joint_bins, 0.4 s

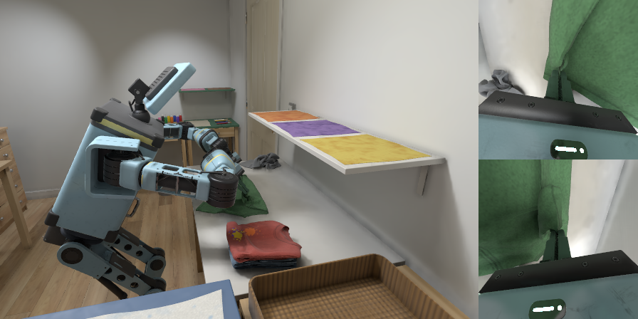R joints 110 27 -88 118 -139 97 -10, 535 -88 74, 63 -9 -77, 77 16 61, 3. L joints 109 45 -90 110 49 -73 -18, 586 198 29, 53 0 -85, -85 -1 -53, 3. Torso joints 359. Base. Camera 238 -1144 598, 24 92 -33, 97 -25 -1

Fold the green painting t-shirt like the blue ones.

121 127 117 131 108 127 136 9 128 128 128 128 128 128 128 9 128 128 128 128
